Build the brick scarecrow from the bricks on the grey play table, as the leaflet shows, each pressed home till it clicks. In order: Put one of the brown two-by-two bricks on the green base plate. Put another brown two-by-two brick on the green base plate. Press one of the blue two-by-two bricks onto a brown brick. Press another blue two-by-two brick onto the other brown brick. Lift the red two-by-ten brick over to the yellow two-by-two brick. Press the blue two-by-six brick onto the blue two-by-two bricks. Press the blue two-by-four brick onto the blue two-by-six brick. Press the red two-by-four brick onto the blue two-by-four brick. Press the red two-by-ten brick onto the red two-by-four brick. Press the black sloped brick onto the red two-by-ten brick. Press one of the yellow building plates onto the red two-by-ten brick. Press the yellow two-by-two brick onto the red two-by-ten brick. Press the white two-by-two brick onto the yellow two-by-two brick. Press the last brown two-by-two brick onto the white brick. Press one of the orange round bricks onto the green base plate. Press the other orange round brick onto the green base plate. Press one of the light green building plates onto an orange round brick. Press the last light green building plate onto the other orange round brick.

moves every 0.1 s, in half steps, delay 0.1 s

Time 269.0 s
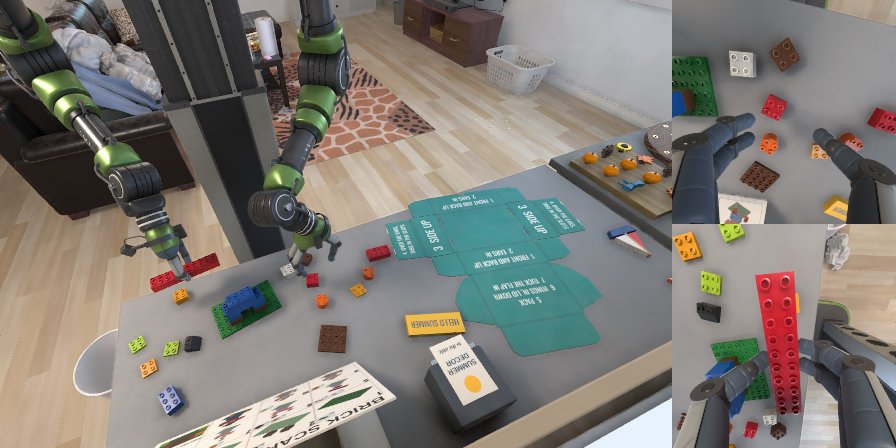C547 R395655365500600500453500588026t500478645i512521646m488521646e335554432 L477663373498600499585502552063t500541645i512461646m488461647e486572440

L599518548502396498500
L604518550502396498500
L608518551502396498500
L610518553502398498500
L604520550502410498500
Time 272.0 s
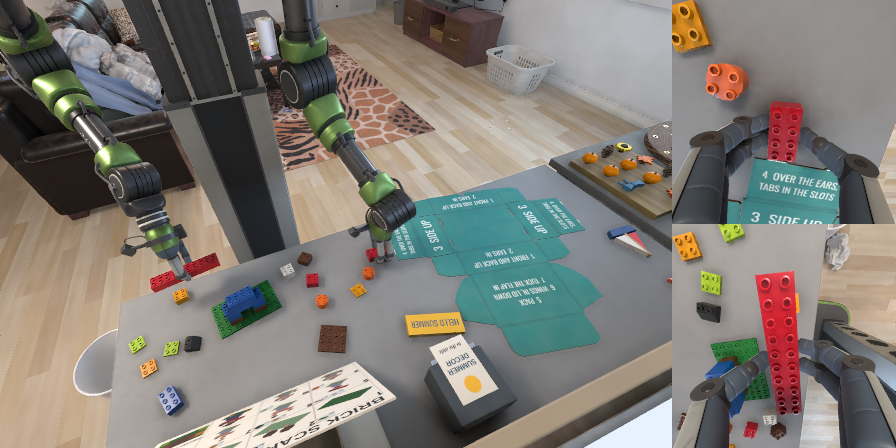C547 R395655365499600500453500588026t500478645i512521646m488521646e335554432 L516679393500600499473501596028t500523645i512477646m488477646e477573430

Lt500478491i500518494m500518494
Lt500480492i500517495m500517494
Lt500482493i500516495m500516494
L498490500t500483494i500515496m500515495
L494478499502502500500
L476460490502516500500t500484494i500514495m500514495
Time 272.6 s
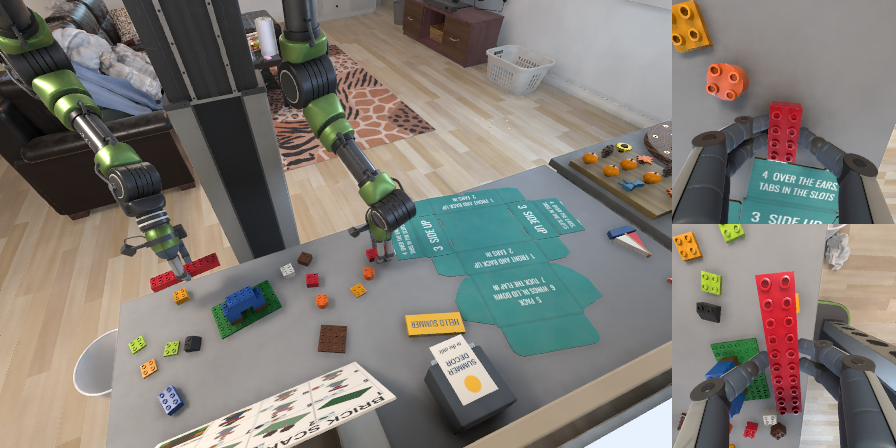C547 R395655365499600500453500588026t500478645i512521646m488521646e335554432 L516679393500600499473501596026t500521644i512478646m488478646e477573431

L456450479500536500500i500514495
L425448464500562500500t500485495i500513496m500513496
L403454455500584500500
L392462449500598502500
L390468449500604502500
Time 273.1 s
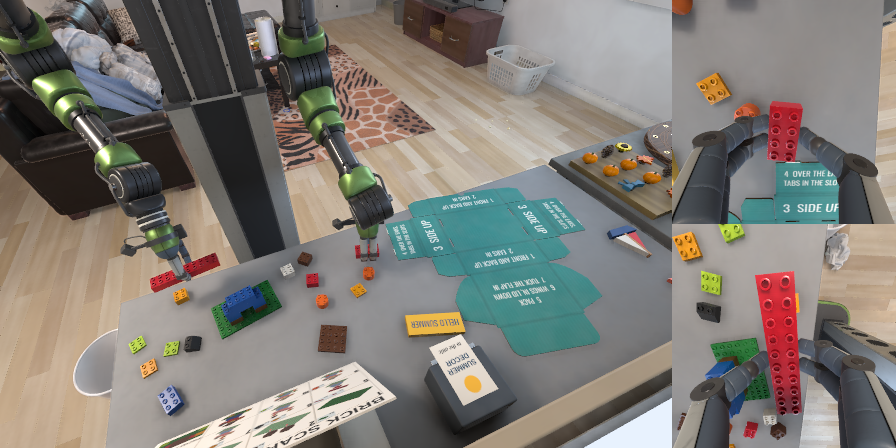C547 R395655365499600500453500588026t500478645i512521646m488521646e335554432 L505669387501600500503500600026t500522645i512478646m488478646e476572439

L393470451500606502500
L395472453498608502500
L399472452498608502500
L401474454500608502500
L403474453500606502500
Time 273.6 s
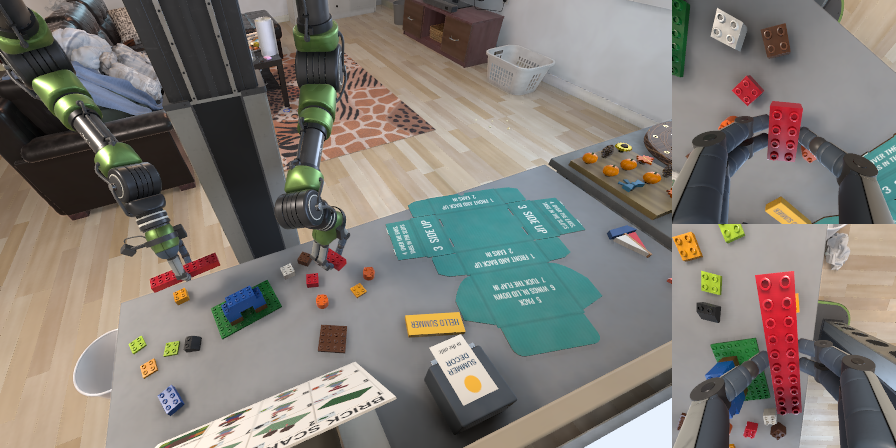C547 R395655365499600500453500588026t500478645i512521646m488521646e335554432 L483663376501600500572500569026t500522645i512478646m488478646e485572441

L403474453500606502500
L401472454500606502500t500486495i500512496
L401472454500606502500
L399472454500606500500
L396474450498606500500
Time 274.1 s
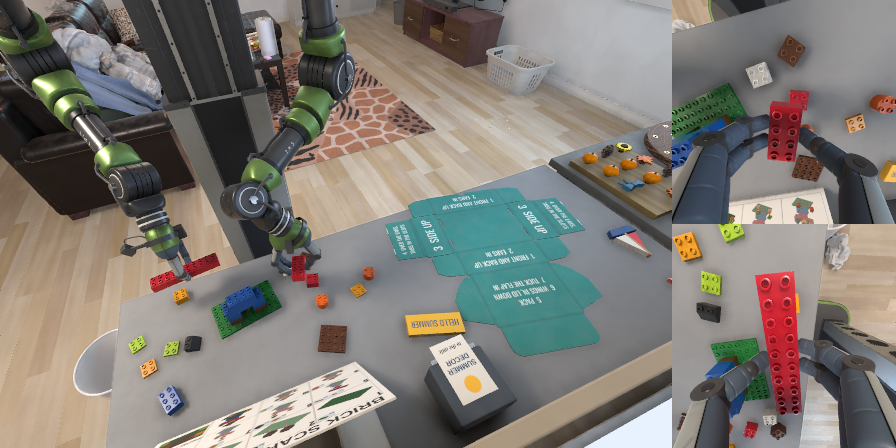C547 R395655365499600500453500588026t500478645i512521646m488521646e335554432 L462657366500600500600500498026t500522645i512478646m488478646e488572435

L390478449498606500500
L388482448500602502500
L395492451500592502500
L408502456500576502500
L434512468498552502500
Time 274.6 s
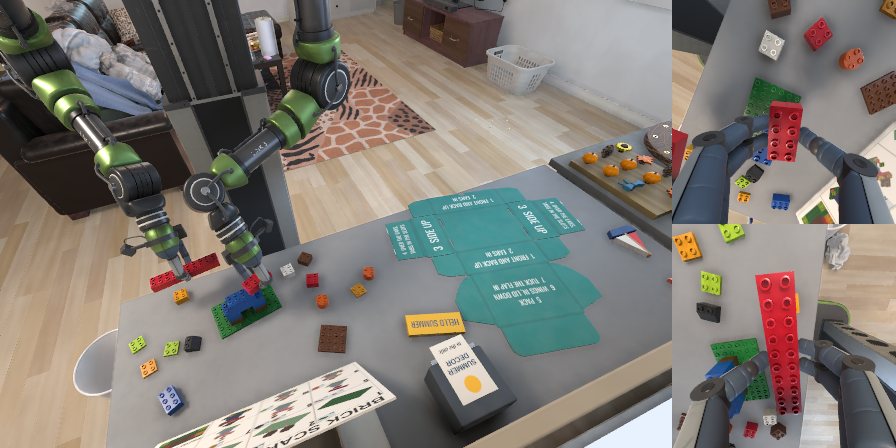C547 R395655365499600500453500588026t500478645i512521646m488521646e335554432 L440653355500600500571500430026t500522645i512478646m488478646e484573427

L461516482498528502500
L483514493
L494508499500504500500
hold
L502500500500500500500
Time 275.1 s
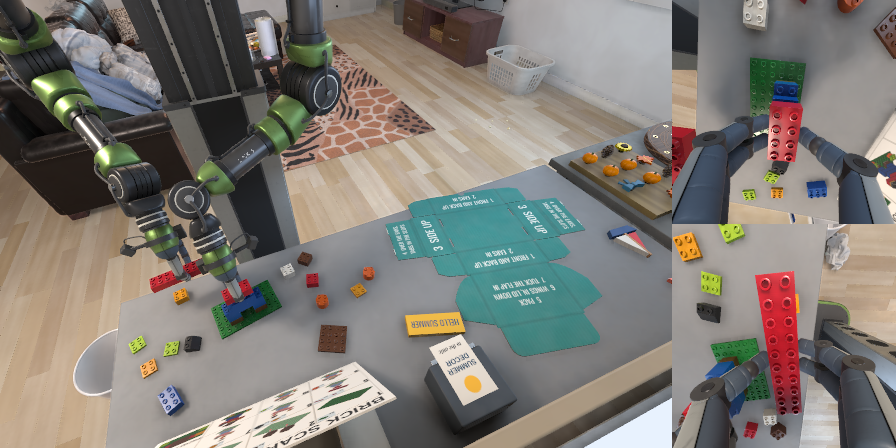C547 R395655365500600500453500588026t500478645i512521646m488521646e335554432 L430656350500600500552500415026t500522645i512478646m488478646e479573423

hold
hold
L500504502502500502500
L500508502506500501500
L500510502
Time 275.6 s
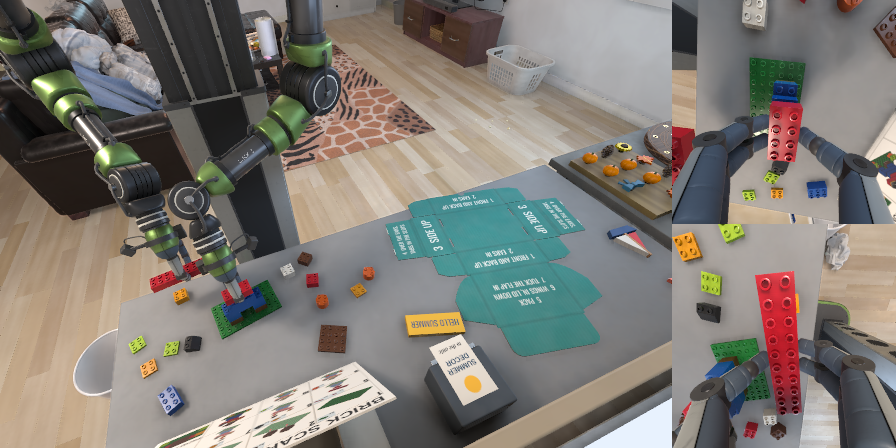C547 R395655365500600500453500588026t500478645i512521646m488521646e335554432 L430656350500600500552500415026t500522645i512478646m488478646e479573423

L500508500
L502508500
L502508500i500513496
hold
L502506502
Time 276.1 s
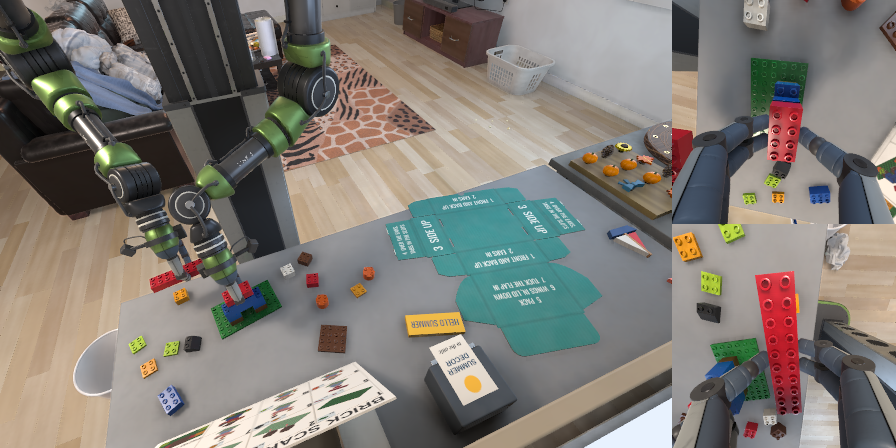C547 R395655365500600500453500588026t500478645i512521646m488521646e335553432 L430657350500600503552503415026t500522645i512478646m488478646e478573421

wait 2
L502502502
L502498502
L502496502
hold
Li500514495
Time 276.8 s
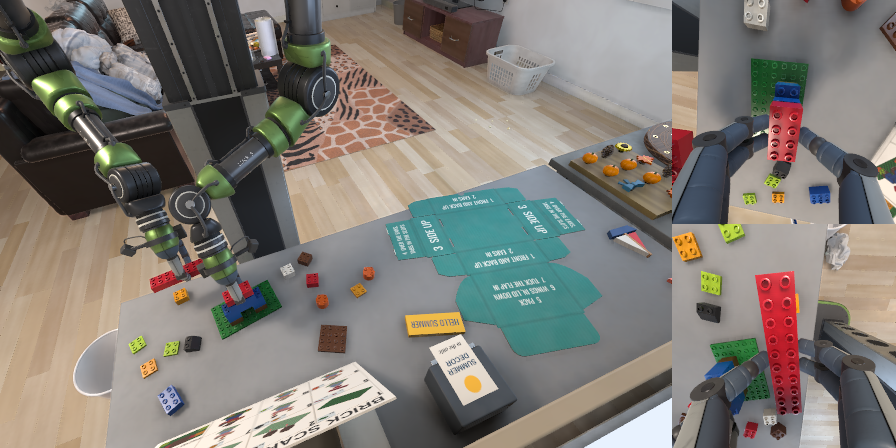C547 R395655365500600500453500588026t500478645i512521646m488521646e335554432 L430657350500600503552503415026t500522645i512478646m488479646e478573422

hold
L502502502
L500504502
L500506502
L500508500
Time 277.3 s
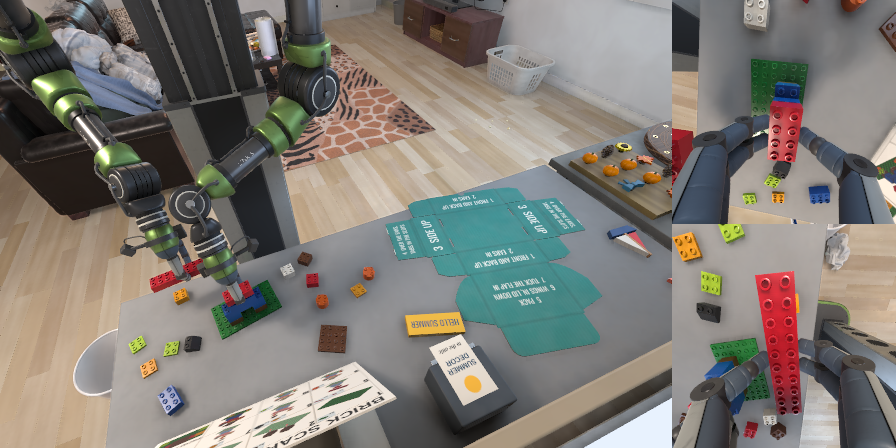C547 R395655365500600500453500588026t500478645i512521646m488521646e335554432 L430657350500600503552503415026t500522645i512479646m488479646e478573422

hold
hold
hold
L502510502t500484495i500514495m500514496
L502516502
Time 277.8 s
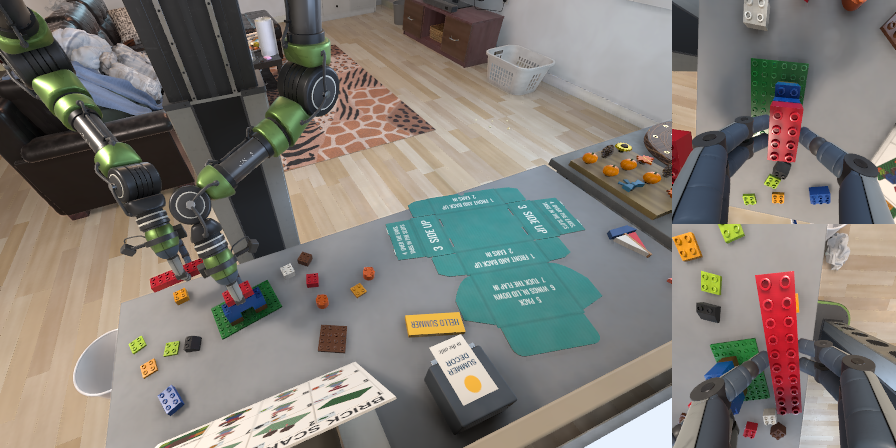C547 R395655365500600500453500588026t500478645i512521646m488521646e335554432 L430658350500600503552502415026t500522645i512479646m488479646e478573421

L502520502
L504524501
Lt500482493i500513496
L504518501i500514496m500515495
L502510502t500481493
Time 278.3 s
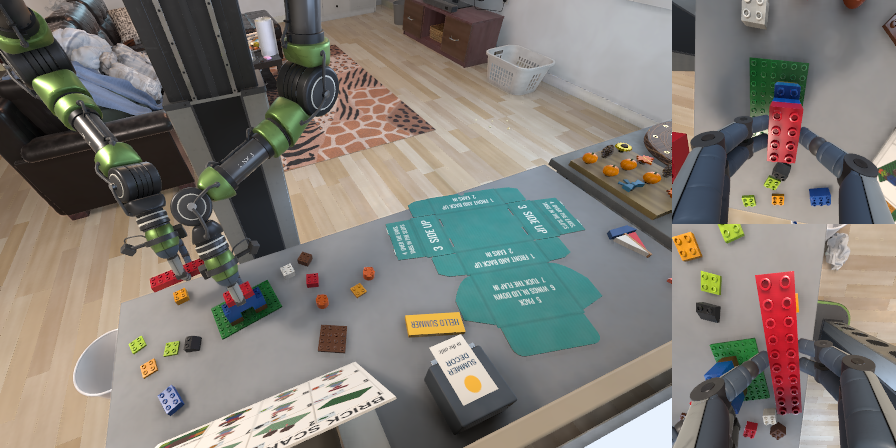C547 R395655365500600499453500588026t500478645i512521646m488521646e335554432 L430659350500600502552502415026t500521644i512478645m488478646e478573421

L500504502t500481493i500516496m500516495
L500502502t500480492m500517494
Lt500479492i500517495
Rt500515494i500490497
hold
hold
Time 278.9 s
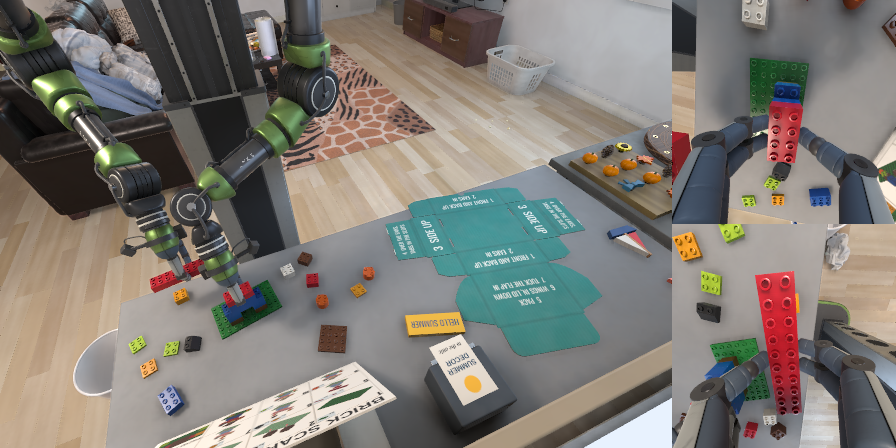C547 R395655365500600500453500588026t500478645i512521646m488521646e335554432 L430659350500600503552503415026t500521644i512478646m488478646e478573421

Rt500515494i500488496m500488496 L500502502t500490497i500508498m500509498
L500500502t500499500i500501500m500501500
Rt500516494i500486496m500486496 Lt500501500i500499500m500499500
Lt500502500i500497500m500497500
Rt500517494 L502494500t500503500i500496500m500496500
Ri500485495m500485495 L504484501t500508500i500491500m500491500
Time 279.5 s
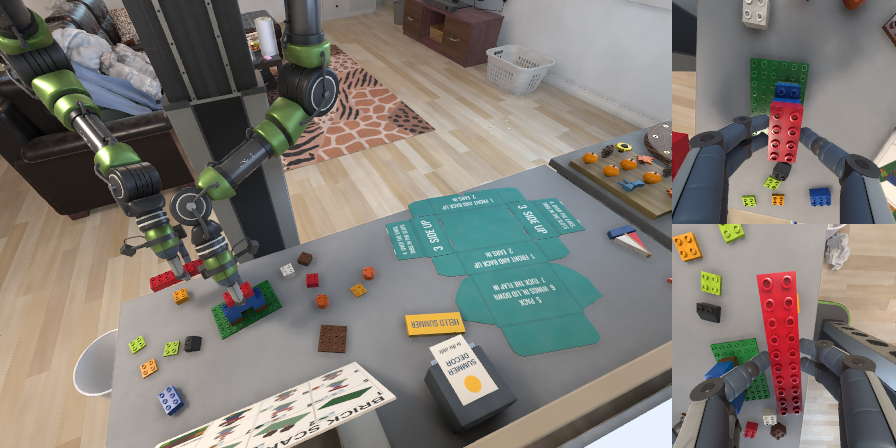C547 R395655365500600500453500588026t500479644i512522647m488522646e335554432 L430659350500600503552503415032t500524644i512476646m488476646e478573421

Rt500516494 L514464500t500515500i500487500m500486500
L529448501t500513501i500489501
L559452502498502500500i500492501
L590466503
L616490503498502500500
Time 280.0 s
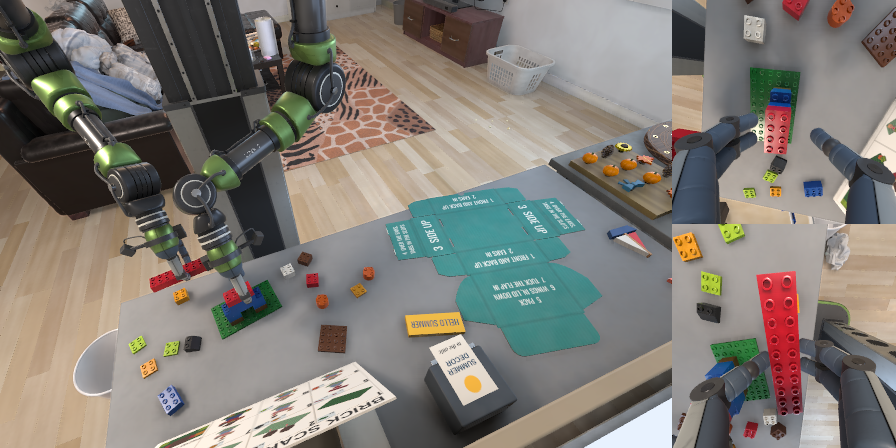C547 R395655365500600500453500588026t500479644i512522646m488522646e335554432 L436651350500600503552502415058t500538645i512463647m488463646e482573425

L626504501498502500500
L628514503496502499500
L622516502496502499500
L610514502
L591510501498502498500
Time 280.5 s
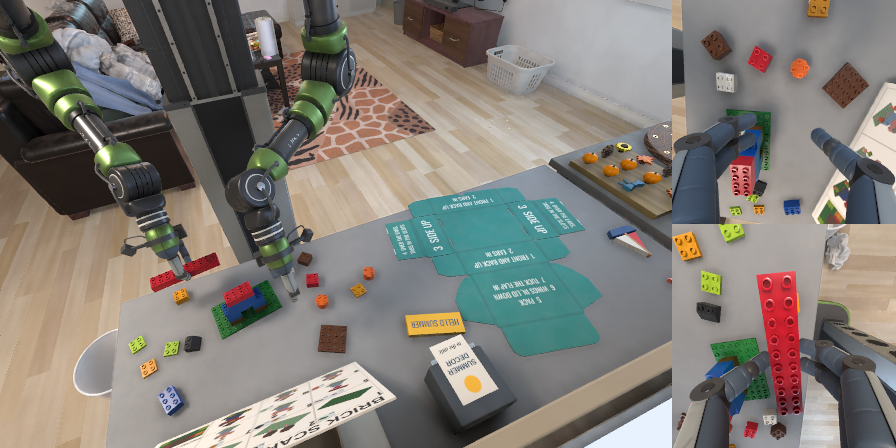C547 R395655365500600500453500588026t500479644i512522646m488522646e335554432 L462652351499600501551501414060t500539646i512462647m488462646e489572439

L567508503
L545506503
L524504500
hold
L504500499
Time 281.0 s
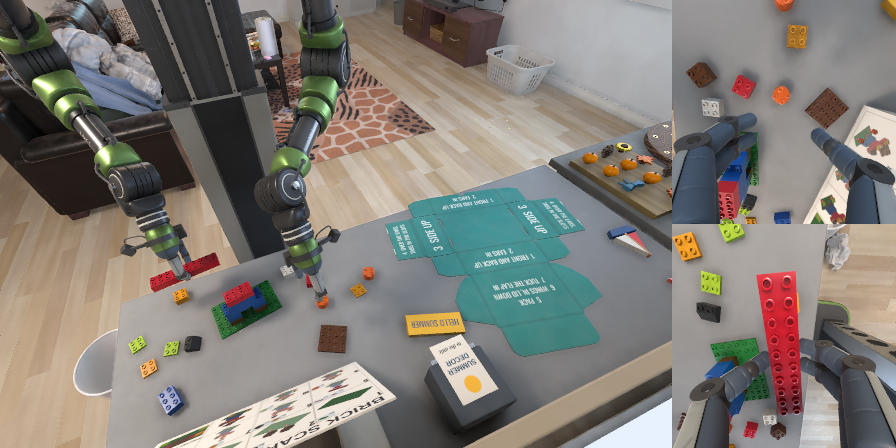C547 R395655365500600500453500588026t500479644i512522646m488522646e335554432 L474653351500600500550500413060t500539646i512462647m488462646e487571445

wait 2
B500500501
B498497510
B495493527
B492489545
B491486557
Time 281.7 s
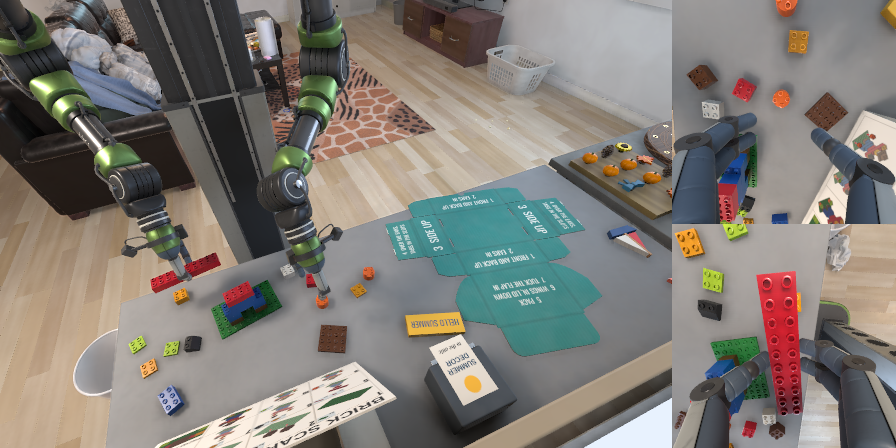C547 R396655364499600500450500586026t500479644i512522646m488522646e333554429 L476654353500600500553500415060t500539646i512462647m488462646e485571448

B490484562
B490484560
B491487552
B494491537
B497496518
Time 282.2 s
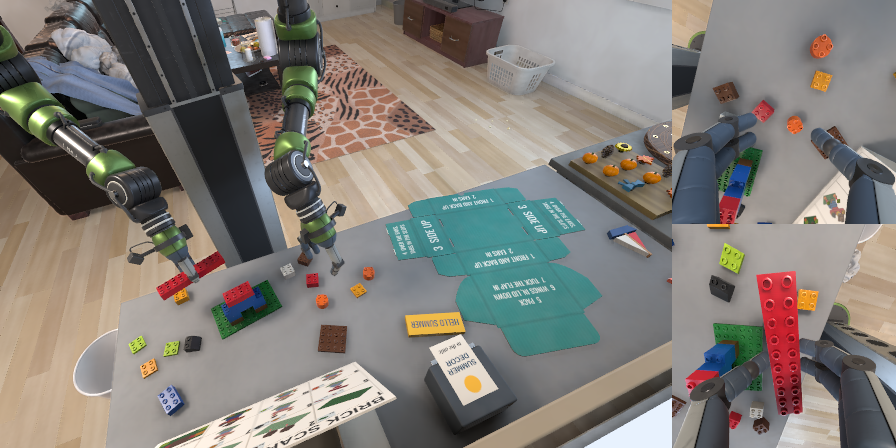C547 R400655363500600499433500574026t500479644i512522646m488522646e326554413 L480653368500600500569500428060t500539646i512462647m488462646e470571463

hold
hold
hold
hold
hold
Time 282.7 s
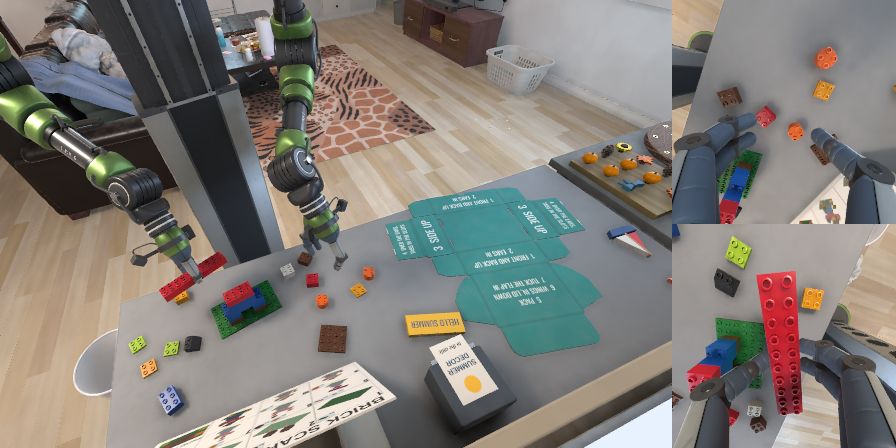C547 R402655362499600499430500572026t500479644i512522646m488522646e325554410 L482653370500600500572500430060t500539646i512462647m488462646e468571464

hold
Lt500504501i500496501m500496501
Lt500515503i500486502m500486503
Lt500526502i500473501m500478502
Rt500515495 Lt500531499i500471499m500470499
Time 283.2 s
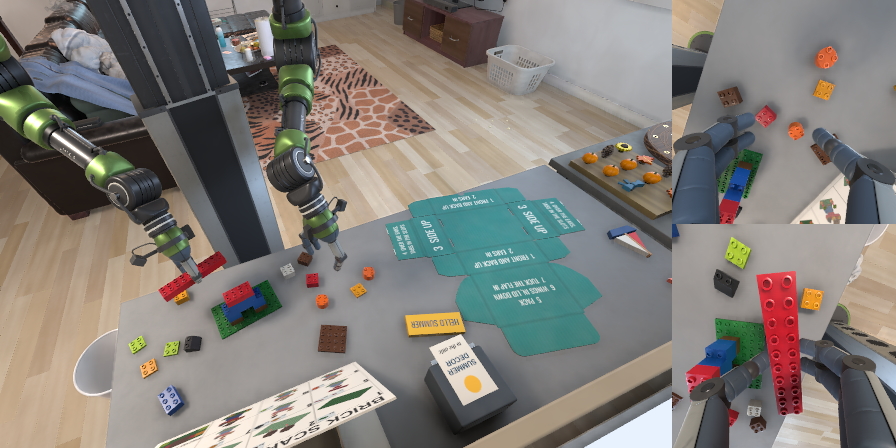C547 R401655362500600499430500572026t500479644i512522646m488522646e325554410 L481653370500600500572500430068t500543647i512458648m488458648e468571464

Li500480498m500479498
Lt500513497i500487497m500484497
Li500493499m500493499
hold
Lt500498500i500503500m500503500
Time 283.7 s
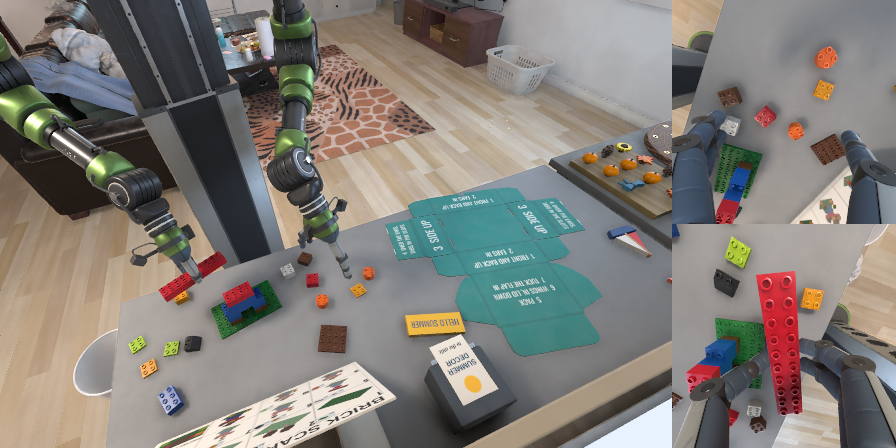C547 R402655362500600499430500572026t500479644i512522646m488522646e325554410 L481653370500600500572500430126t500574646i512428647m488427647e468571464

R506496497 L506506499500502500500t500489500i500512500m500512500
R515494493500502500500 L513512496500504500500t500488500
R532486483500506500500 L527528491500508500500t500489500i500510500m500511500
R548480474500510500500 L542542485500514500500t500489500i500511500m500511500
R568474460500514500500 L560562480500520500500t500489500i500511500m500511500
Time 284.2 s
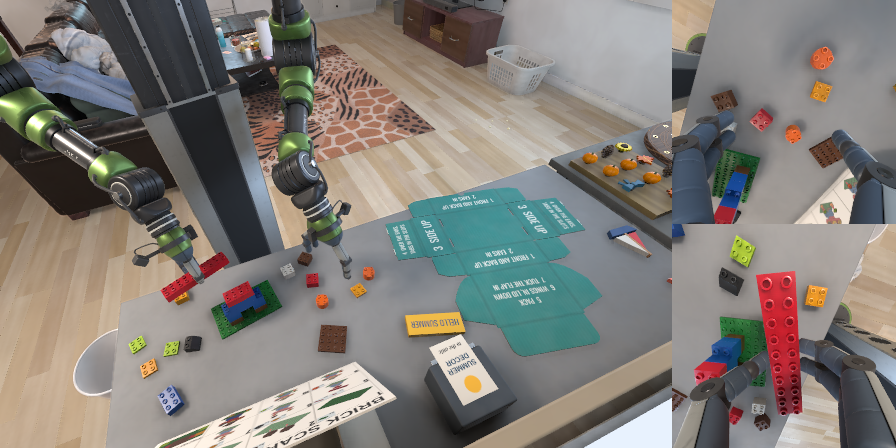C547 R406653360500600499432500574026t500479644i512522646m488522646e327556408 L485657369500600501569501427102t500560646i512441647m488441647e467571462

R585470451500518502500 L573574476500526500500t500489500i500511500m500511500
R598472445500520502500 L573578476498526500500t500489500i500511500m500511500
R604478444502522502500 L565572479498524498500t500489496i500511496m500511496
R595490448502520500500 L548556486498516498500t500489492i500511492m500511492
R582500456500516500500 L529540491t500494500i500504500m500504500
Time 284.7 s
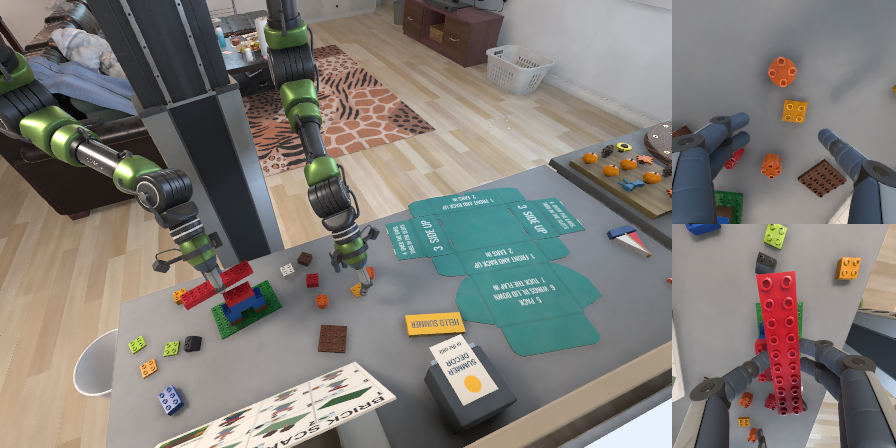C547 R423649350499600500442499582026t500479644i512522646m488522646e338563400 L498671365500600500556501417071t500545644i512457645m488457645e466573452

R556510470500510500500 L514522498500504498500t500499499i500501498m500501498
R534514482 Lt500496499i500502499m500502499
R513512494 Lt500487495i500510496m500510496
Lt500500498i500500498m500500498
Lt500500499i500501499m500501499
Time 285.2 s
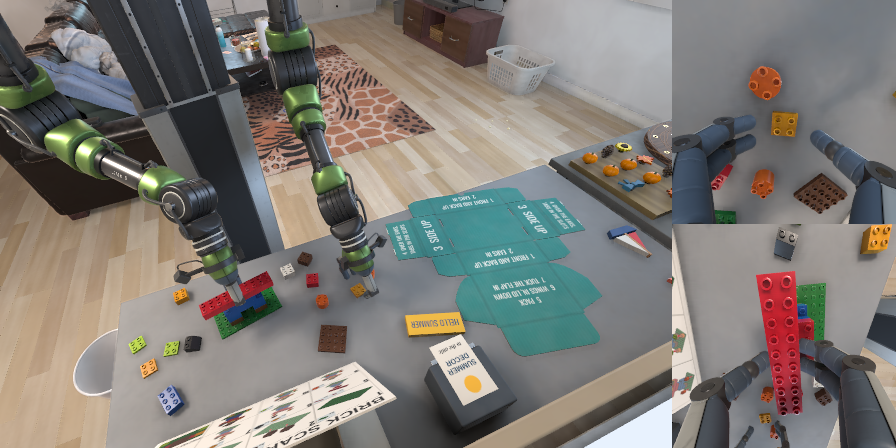C547 R433651345499600501447499585026t500479644i512522646m488522646e350569395 L501675364500600500554500416052t500534640i512465641m488465641e467573447

Lt500496498i500504498m500504498
Lt500502500i500499500m500498500
R500500500 Lt500497498i500502499m500502499
R498500502 Lt500506499i500496499m500496499
R497500507
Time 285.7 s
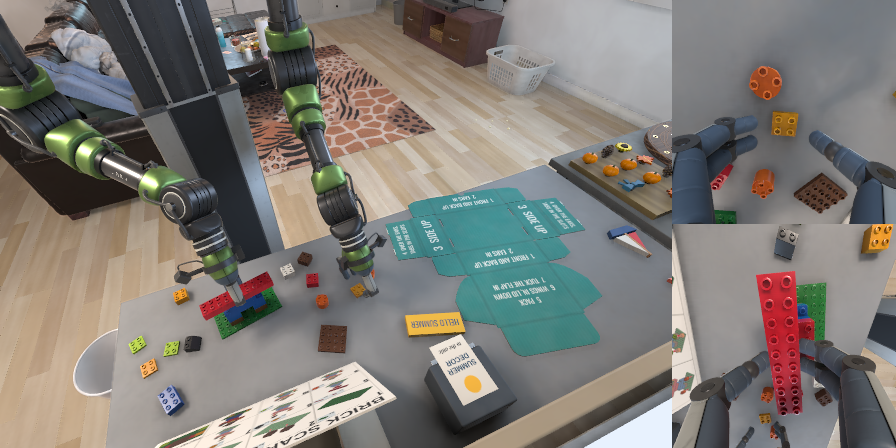C547 R433651345499600501447499585026t500479644i512522646m488522646e350569395 L501675364501600500554500416053t500535639i512465640m488465640e467573447

R492502513
R487504522500502500500
R484504527
R486504525
R491502518
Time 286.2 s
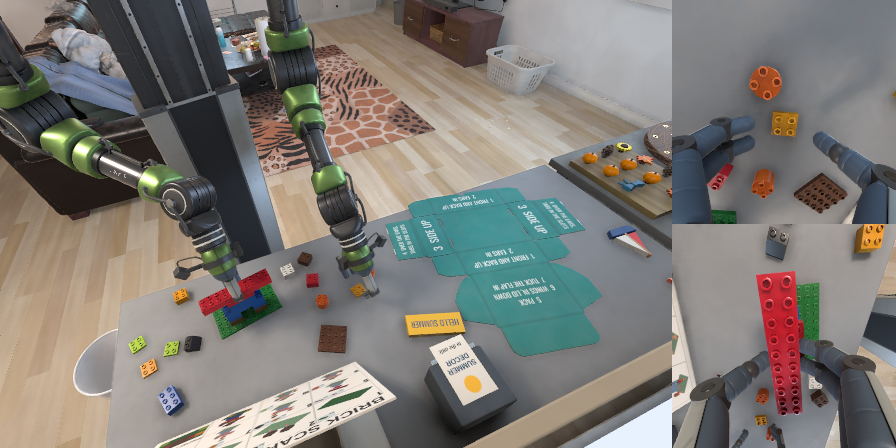C547 R431652348499600501448499585026t500479644i512522646m488522646e348568395 L501675364501600500554500416060t500539638i512462639m488462639e467573447

R496504511
R499504506
R500506502
R500506502
R498506502
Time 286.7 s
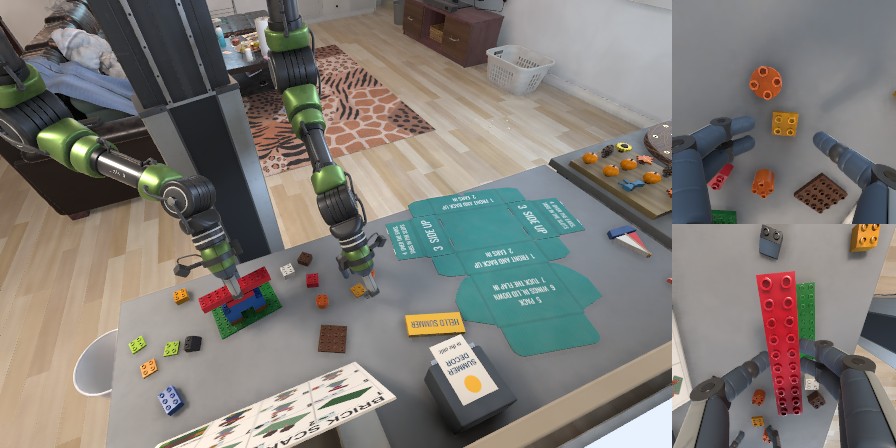C547 R431653350499600501448499585026t500479644i512522646m488522646e346568394 L501675364501600500554500416060t500539638i512462639m488462639e467573447

R498508502
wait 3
R498512500
R498516500
R496522501
R496524501
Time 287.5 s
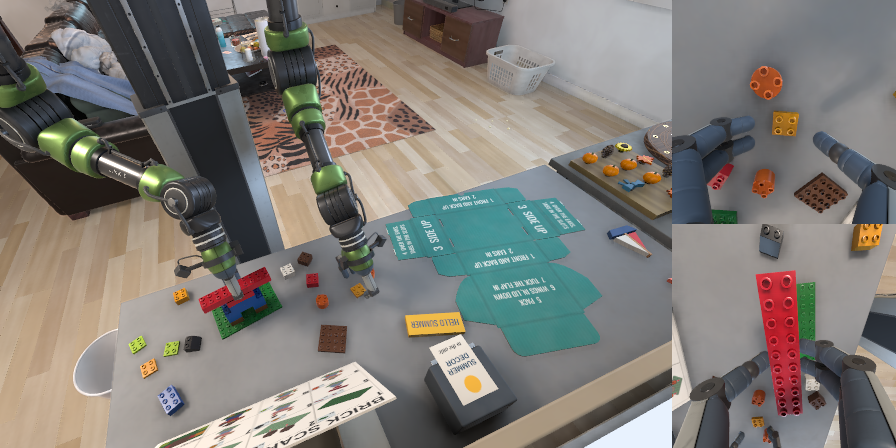C547 R431653350499600501448499585026t500479644i512522646m488522646e347568394 L501675364501600500554500416060t500539638i512462639m488462639e467573447

R496524501t500517494
R496518501
R496512503t500519493i500484495m500484495
R498506502i500483495
R498504502t500520492m500483495
hold
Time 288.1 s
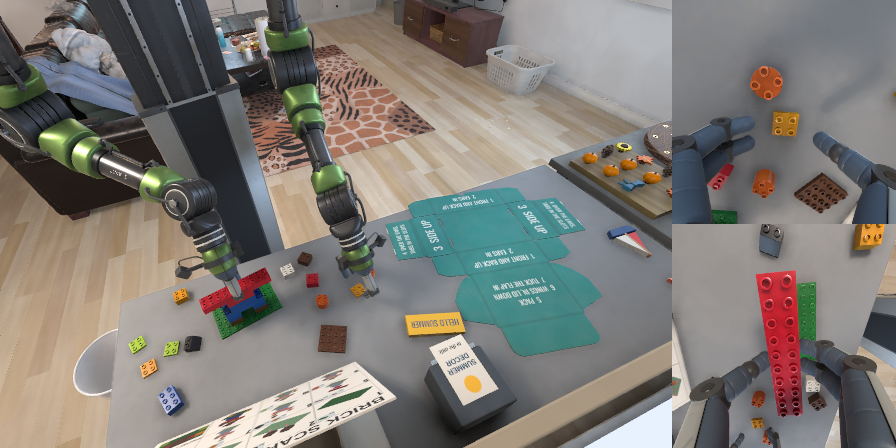C547 R431654350499600501448499585025t500479644i512522646m488522646e347568394 L501675364501600500554500416060t500539638i512462639m488462639e467573447

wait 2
R498504502t500510497i500491498m500491498
R498502502t500501500i500499500m500499500
Rt500499500i500501500m500501500
R498500502t500498500i500503500m500503500
R498494502t500497500i500504500m500504500
R498484500t500491500i500508500m500508500
R497466496504510497500t500482501i500515500m500515500
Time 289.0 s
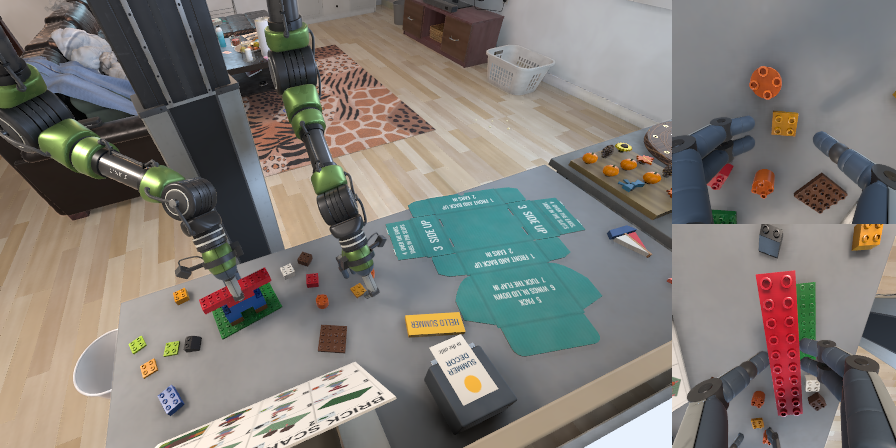C547 R431653350499600501448499585033t500476644i512526646m488526646e346568394 L501675364501600500554500416060t500539638i512462639m488462639e467573447

R495454493507522493500t500485501
R493450485514548486500
R490458477519572481500
R487466472523588478500
R487474470523594478500t500499500
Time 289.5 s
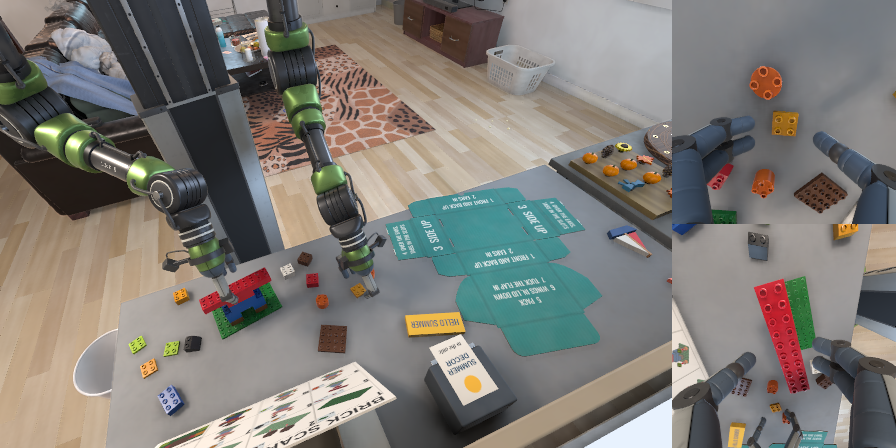C547 R430645348507599507469495595062t500460645i512539646m488539646e346567397 L501675364501600500554500416060t500539638i512462639m488462639e467573447

R485482468523598478500
R484488466523598478500
R482496464523598480500
R480502465521598482500
R478512465522600484500
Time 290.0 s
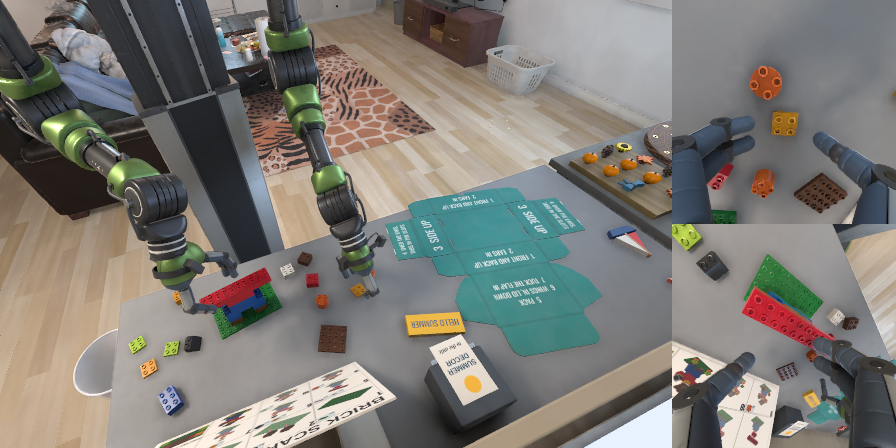C547 R427642340533594511542475587063t500459645i512539646m488539646e352568403 L501675364501600500554500416060t500539638i512462639m488462639e467573447

R476518465520600487500
R472524466520602489500
R468530467521600490500
R464536467519602495500
R461542470520600497500
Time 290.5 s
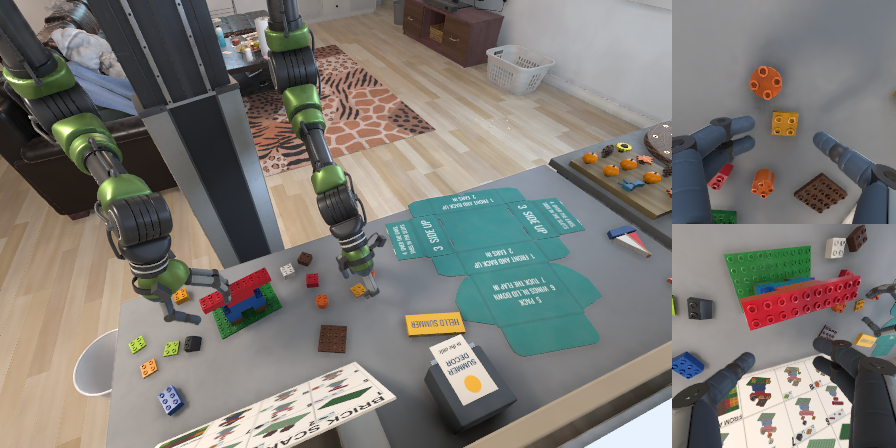C547 R423645333544590498583460539063t500459645i512539646m488539646e357569404 L501675364501600500554500416060t500539638i512462639m488462639e467573447

R457546475520602501500
R454550479521600505500
R451552486524600508500
R452554490524600512500
R453554498527600516500
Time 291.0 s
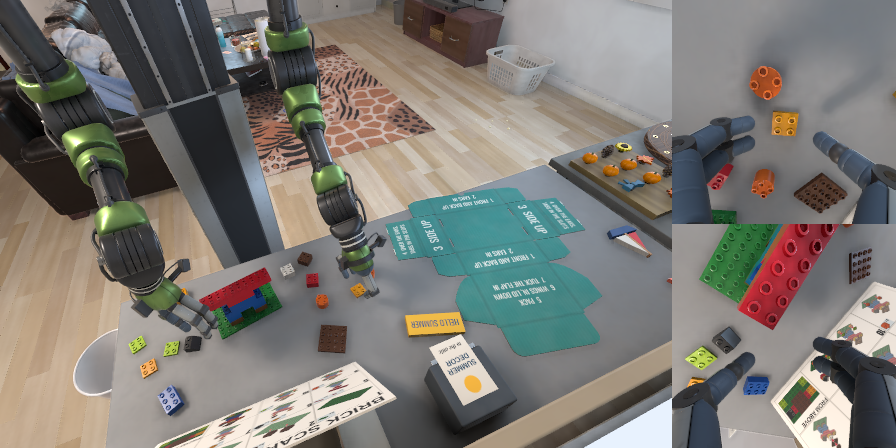C547 R414655327535592481585460467063t500459645i512539646m488539646e364571400 L501675364501600500554500416060t500539638i512462639m488462639e467573447

R454552504528598520500
R457546511530594523500
R462540516533590527500
R470532517533580527500
R481524517528568524500
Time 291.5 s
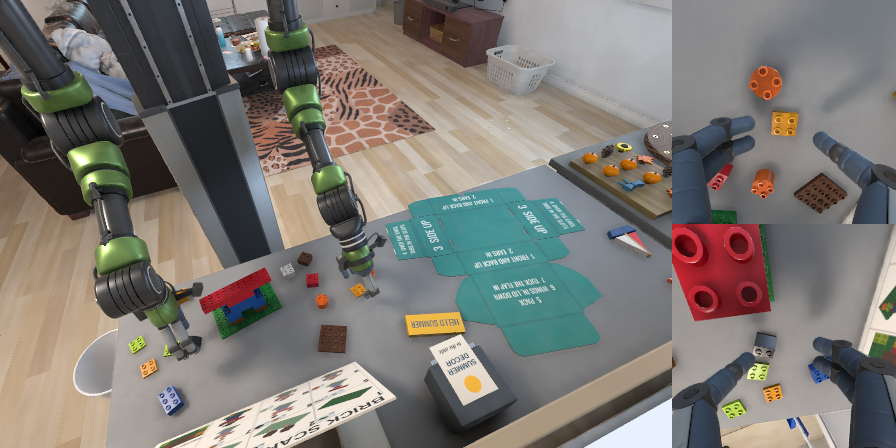C547 R403667328505599487539486409063t500459645i512539646m488539646e373573388 L501675364501600500554500416060t500539638i512462639m488462639e467573447

R488520514521546517500
R493518509
R495514507505510503500
hold
hold
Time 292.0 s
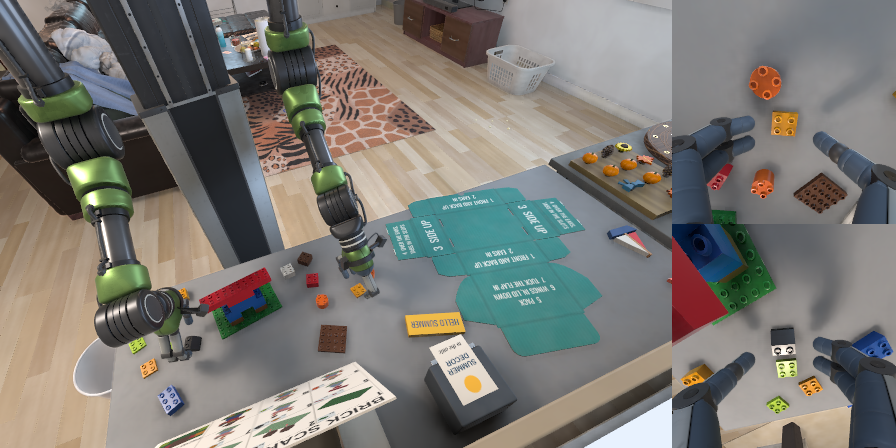C547 R401671330493600499514500401063t500459645i512539646m488539646e376573382 L501675364501600500554500416060t500539638i512462639m488462639e467573448

hold
R500506500t500504500i500496500m500496500
R500516500t500512500i500488500m500488500
R498530500t500512500
R498538500t500512500i500488500m500488500
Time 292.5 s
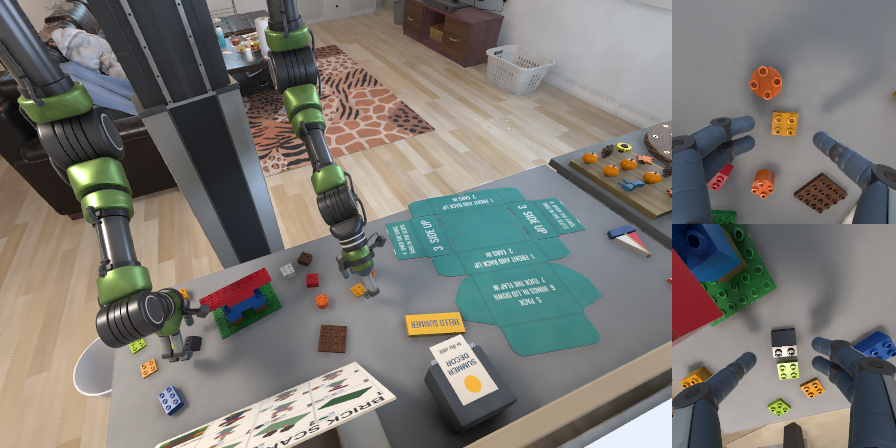C547 R401673330493600499514500401057t500463645i512536646m488536646e377573381 L501675364501600500554500416060t500539638i512462639m488462639e467573447

R498536500t500512500i500488500m500489500
R498528502t500503499i500498500m500498500
R498516502t500511497i500492498m500492498
Rt500501500i500501500m500496500
Rt500509498i500493499m500493499
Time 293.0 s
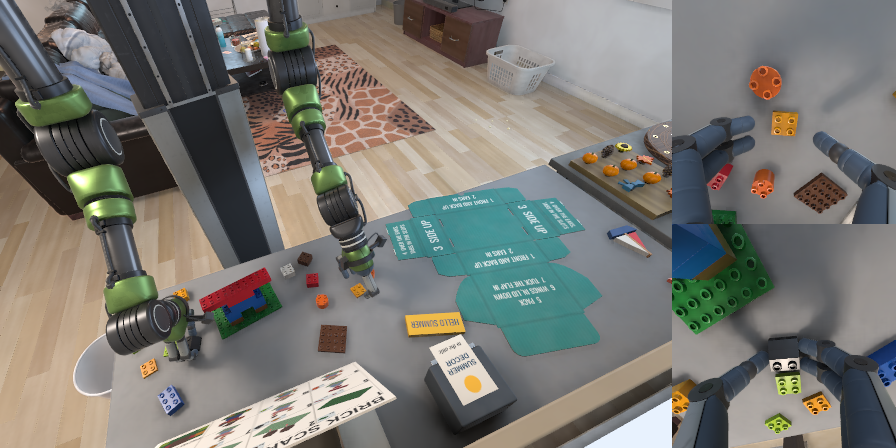C547 R400679330493600499514500401030t500476645i512524646m488524646e378573377 L501675364501600500554500416060t500539638i512462639m488462639e467573448

Rt500517494i500486496m500487496
Rt500525489i500480493m500481493
Rt500522491i500482494m500482494
Rm500483494
Rt500520492
R498492500t500519493i500483495
R496482499500498500500m500484495
